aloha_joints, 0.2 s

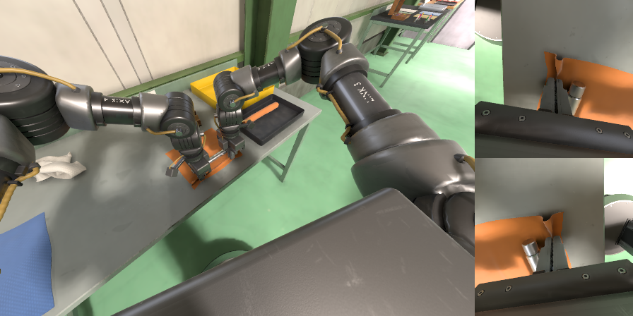R joints 103 19 -117 102 -66 8 62, 514 -158 13, 0 0 -100, -94 -34 0, 2. L joints 102 -4 -113 95 -65 10 119, 462 -17 13, 0 0 -100, 94 34 0, 2. Torso joints 634. Base. Head -22 52. Camera 119 -28 524, 58 -23 -79, -37 -93 0
[1.784, -0.077, -1.967, 1.666, -1.136, 0.178, 2.085, 0.01, 1.797, 0.337, -2.036, 1.775, -1.149, 0.134, 1.074, 0.01, 0.634, 0.000, 0.000, 0.000, -0.380, 0.904]

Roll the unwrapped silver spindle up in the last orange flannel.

[1.788, -0.074, -1.967, 1.664, -1.138, 0.180, 2.080, 0.00, 1.799, 0.333, -2.034, 1.769, -1.151, 0.138, 1.072, 0.00, 0.634, 0.000, 0.000, -0.001, -0.380, 0.904]
